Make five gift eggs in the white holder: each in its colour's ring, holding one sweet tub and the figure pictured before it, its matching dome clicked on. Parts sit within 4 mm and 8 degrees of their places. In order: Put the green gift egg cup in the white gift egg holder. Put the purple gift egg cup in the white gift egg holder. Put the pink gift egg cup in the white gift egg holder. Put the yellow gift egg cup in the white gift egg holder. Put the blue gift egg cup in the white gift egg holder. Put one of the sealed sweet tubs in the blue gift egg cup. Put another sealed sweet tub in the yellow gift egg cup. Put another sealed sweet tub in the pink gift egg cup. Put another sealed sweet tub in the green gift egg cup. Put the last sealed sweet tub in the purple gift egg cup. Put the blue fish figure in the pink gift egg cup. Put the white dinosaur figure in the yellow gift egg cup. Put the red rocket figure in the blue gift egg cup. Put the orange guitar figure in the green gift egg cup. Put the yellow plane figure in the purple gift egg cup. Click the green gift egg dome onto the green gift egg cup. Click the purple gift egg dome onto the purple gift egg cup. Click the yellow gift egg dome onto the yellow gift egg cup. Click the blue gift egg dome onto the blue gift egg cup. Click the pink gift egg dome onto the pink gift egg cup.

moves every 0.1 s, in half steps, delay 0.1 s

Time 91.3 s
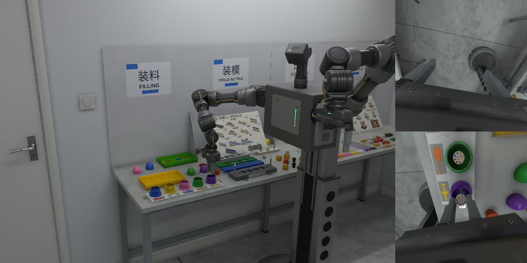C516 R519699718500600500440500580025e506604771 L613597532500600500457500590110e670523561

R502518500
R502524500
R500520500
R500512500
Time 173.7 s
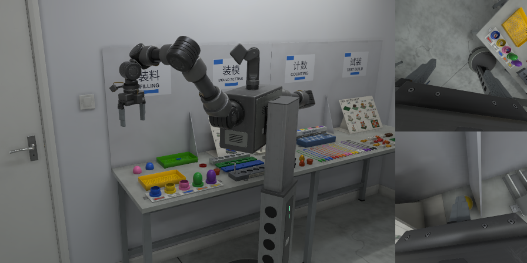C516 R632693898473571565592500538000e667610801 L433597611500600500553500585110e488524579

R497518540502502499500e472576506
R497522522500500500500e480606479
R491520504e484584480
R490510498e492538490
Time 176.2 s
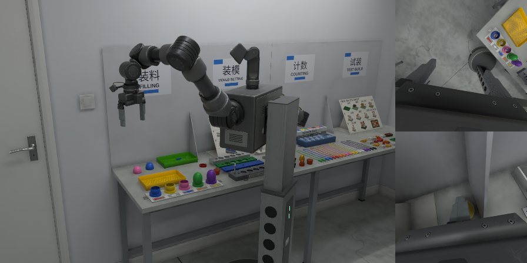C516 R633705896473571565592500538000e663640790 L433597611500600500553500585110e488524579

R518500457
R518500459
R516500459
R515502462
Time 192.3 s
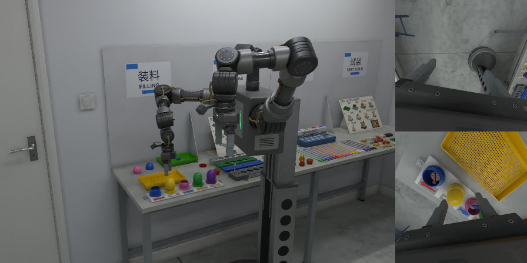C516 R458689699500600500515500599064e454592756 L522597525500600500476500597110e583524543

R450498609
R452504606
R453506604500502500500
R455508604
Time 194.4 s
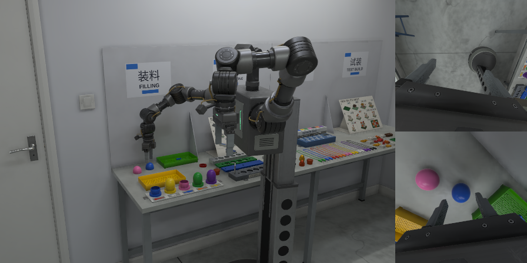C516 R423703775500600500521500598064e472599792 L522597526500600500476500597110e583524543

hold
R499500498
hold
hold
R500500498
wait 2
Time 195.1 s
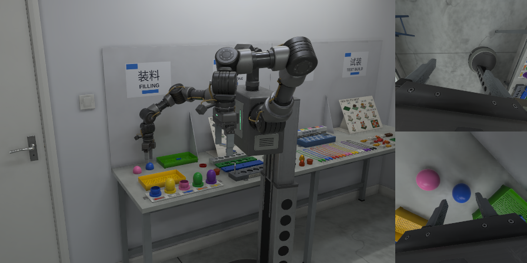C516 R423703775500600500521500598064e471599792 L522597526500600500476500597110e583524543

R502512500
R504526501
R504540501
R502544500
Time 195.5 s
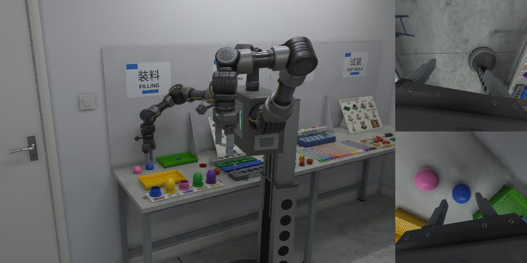C516 R424706775500600500521500598064e471601791 L522597526500600500476500597110e583524543

R500536500
R502524500
hold
hold
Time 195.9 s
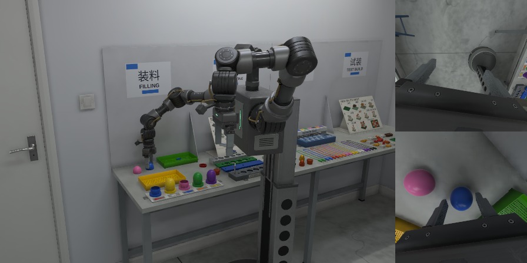C516 R424712775500600500521500598064e470605790 L522597526500600500476500597110e583524543

hold
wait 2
R500500500500500500483
hold
hold
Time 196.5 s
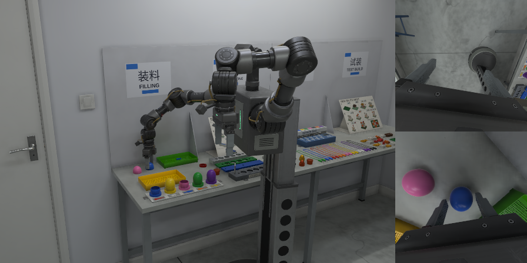C516 R424712775500600500521500598062e470605790 L522597526500600500476500597110e583524543

hold
hold
hold
R500492500
R500480500500502500496
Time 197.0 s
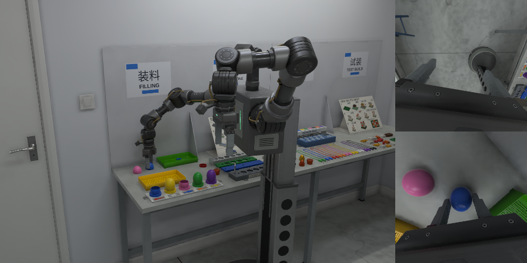C516 R424712775500600500521500598050e470604790 L522597526500600500476500597110e583524543

R500464498
R501450496
R505446479
R510450449
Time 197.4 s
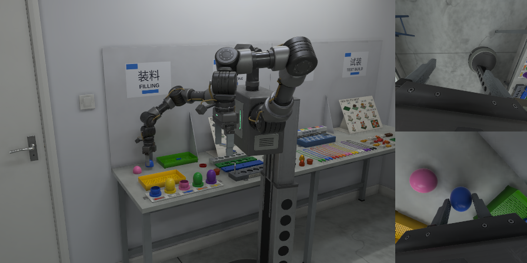C516 R424705774500600500522500598050e472599792 L522597526500600500476500597110e583524543

R515458421
R520464400
R522472390e473482465
R522478388
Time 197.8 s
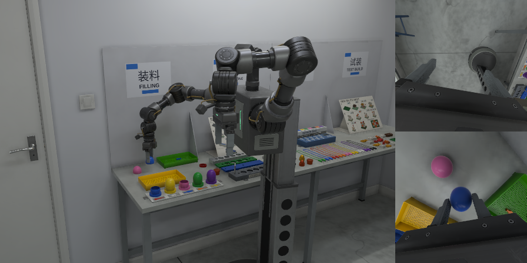C516 R427697758500600500522500598049e469596789 L522597526500600500476500597110e583524543

R523482386
R525484387
R525486385
R523488384
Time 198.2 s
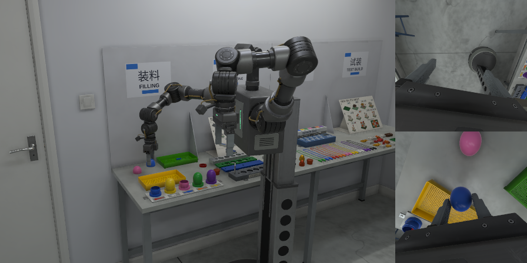C516 R432693736500600500522500598049e462595778 L522597526500600500476500597110e583524543

R523492384e461498421
R523494386e464496416
R523496386
R523498384
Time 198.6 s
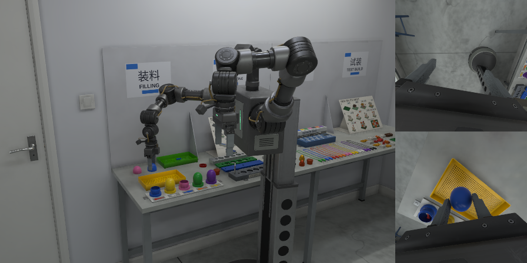C516 R437692713500600500522500598049e455595761 L522597526500600500476500597110e583524543

R525502387
R523504386
R521512394
R520518408
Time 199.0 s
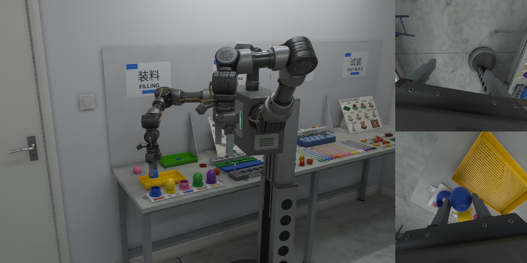C516 R441692691500600500522500598049e451598742 L522597526500600500476500597110e583524543

R514522433
R509524463
R503520486
R500510498
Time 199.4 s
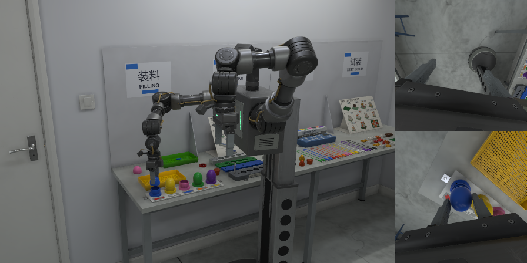C516 R444697679500600500522500598050e451602733 L522597525500600500476500597110e583524543

hold
hold
hold
R502506500500498500500
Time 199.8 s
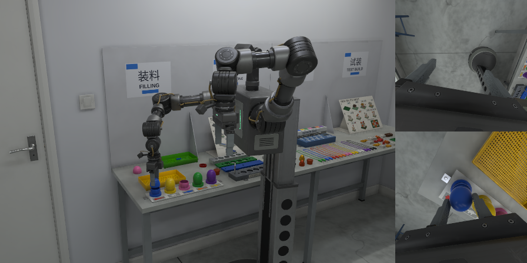C516 R444697679500600500522500598052e451602733 L522597526500600500476500597110e583524543

R501512502
R501518502e500504498
R500518502
R500514500
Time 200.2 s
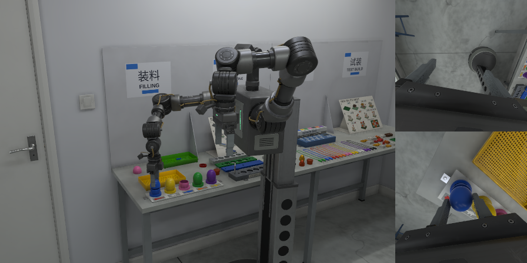C516 R444700679500600500521500598052e451603732 L522597526500600500476500597110e583524543

R500510500
R500510500
R500514500
R500518502
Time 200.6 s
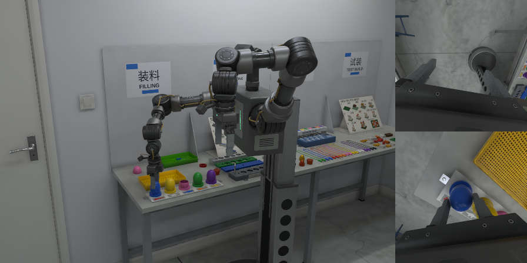C516 R444702679500600500521500598052e451604732 L522597526500600500476500597110e583524543

R500522502
R500522502
hold
R500516502
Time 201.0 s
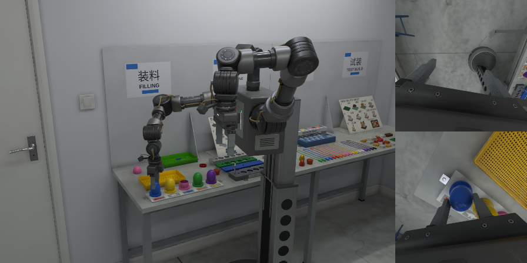C516 R444702679499600500521500598052e451604732 L523597526500600500476500597110e583524543

R500510502
R500506502
R500502502
hold
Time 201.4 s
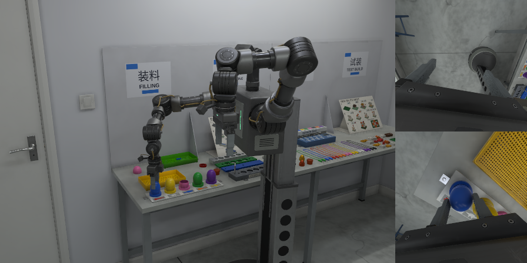C516 R444702679500600500521500598052e451604732 L522597526500600500476500597110e583524543

hold
R501502502500500500512
hold
hold
R498500500
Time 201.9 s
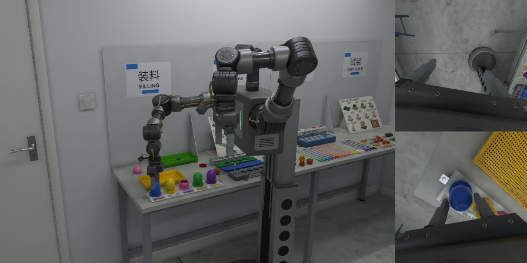C516 R444702679500600500521500598064e451604732 L522597526500600500476500597110e583524544

R498498500
R500486500
R500470500
R500454502
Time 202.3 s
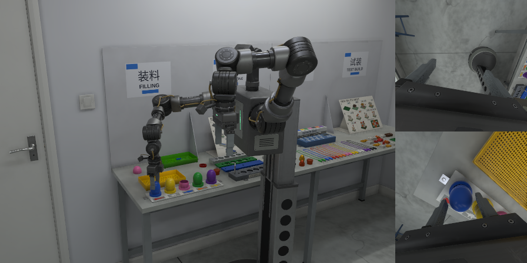C516 R444701679500600500521500598064e451603733 L522597526500600500476500597110e583524543

R498446508
R484450531
R471462561
R458478589
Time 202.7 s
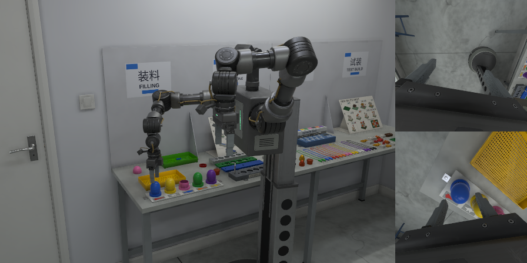C516 R442691683500600500521500598064e451596739 L522597525500600500476500597110e583524543

R453488604e511482585
R449496611e513482585
R450502609
R450506609
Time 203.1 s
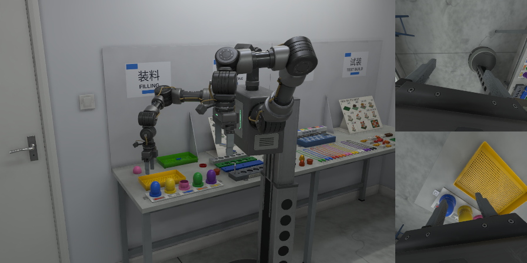C516 R433689703500600500521500598064e454593756 L522597526500600500476500597110e583524543

R448508609
R447510611
R450514609
R450518607
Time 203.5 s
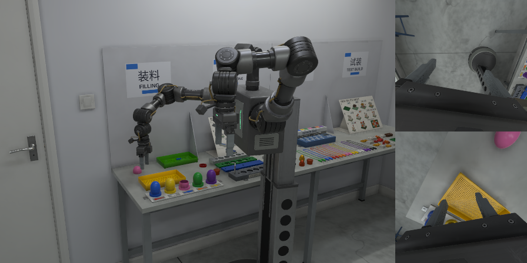C516 R422691724500600500521500598064e457594768 L522597526500600500476500597110e583524543

R450520609
R450524607
R451528603
R458534593
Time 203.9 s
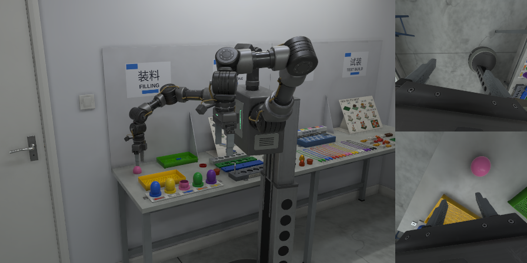C516 R412695745500600500521500598064e459597772 L522597526500600500476500597110e583524543

R465534578
R476532550
R488526526
R496514507
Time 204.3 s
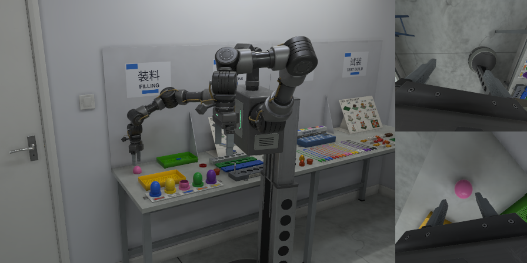C516 R406701759500600499521500598064e459602771 L522597526500600500476500597110e583524543

R500506502
hold
R500500500
hold
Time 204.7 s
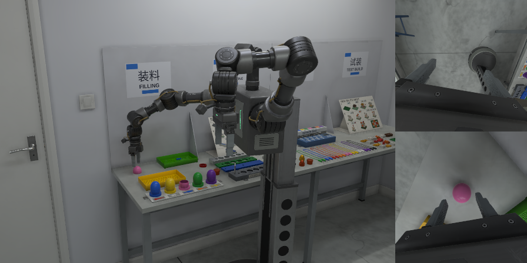C516 R406703759500600500521500598064e459603770 L522597526500600500476500597110e583524543

R500506500
R502518500
R504532501
R503542503
R503540503
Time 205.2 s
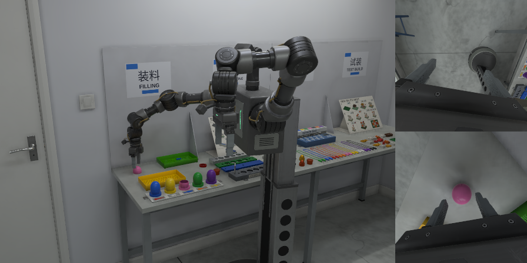C516 R406707760500600500521500598064e459607769 L522597526500600500476500597110e583524543

R500530500
R500516498
hold
hold
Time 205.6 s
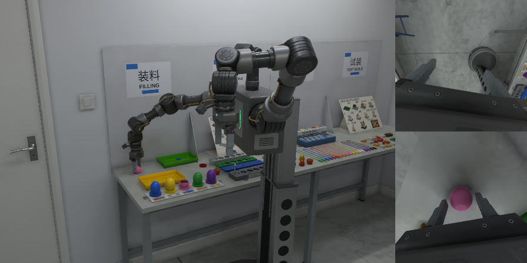C516 R406712760500600500521500598064e459610768 L522597526500600500476500597110e583524543

hold
R500500502
R500500502500500500483
hold
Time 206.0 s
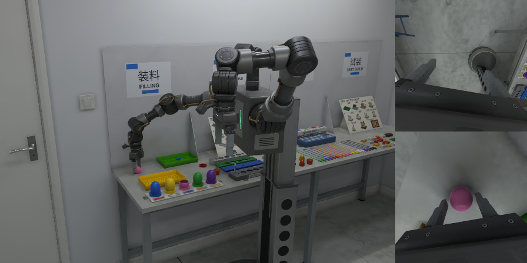C516 R406712760500600500521500598064e459610768 L522597526500600500476500597110e583524543

hold
hold
R500498500
R500488500
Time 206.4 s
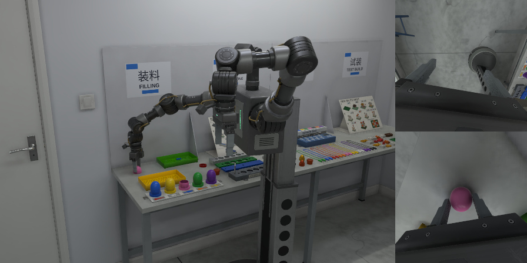C516 R406712760500600500521500598050e459610768 L522597526500600500476500597110e583524543

R500474500500500500496e496474507
R502456499
R508446492
R528446476
